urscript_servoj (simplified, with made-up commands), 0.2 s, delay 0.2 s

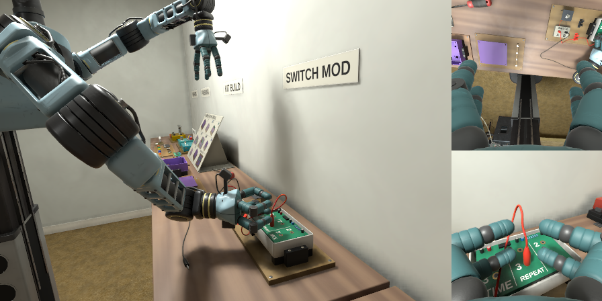R joints 43 52 -99 91 -39 -85 -138, 526 -381 105, 86 -50 -5, -50 -87 0, 23, tips 19 -20 109, 19 20 109, -19 20 109, -19 -20 109. L joints 119 2 -102 55 -60 98 -38, 519 -5 436, 0 0 -100, 0 -100 0, 112, tips 19 66 131, 19 -66 131, -19 -66 131, -19 66 131. Torso joints 826. Base. Camera 235 -852 361, 35 91 -21, 92 -37 -7
right: servoj([0.7477, 0.9162, -1.7198, 1.5952, -0.6757, -1.4909, -2.4150])
right: rq_move(202)
right: set_thumb([0.019, -0.020, 0.109])
right: set_index([0.019, 0.020, 0.109])
right: set_middle([-0.019, 0.020, 0.109])
right: set_ring([-0.019, -0.020, 0.109])
left: servoj([2.0790, 0.0332, -1.7869, 0.9625, -1.0461, 1.7082, -0.6606])
left: rq_move(0)
left: set_thumb([0.019, 0.066, 0.131])
left: set_index([0.019, -0.066, 0.131])
left: set_middle([-0.019, -0.066, 0.131])
left: set_ring([-0.019, 0.066, 0.131])
set_torso([0.826])
set_base([0.000, 0.000, 0.0000])

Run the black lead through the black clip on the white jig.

right: servoj([0.7185, 0.9750, -1.7329, 1.7926, -0.7061, -1.6230, -2.4801])
right: set_thumb([0.019, -0.019, 0.109])
left: servoj([2.0786, 0.0335, -1.7870, 0.9635, -1.0462, 1.7076, -0.6601])
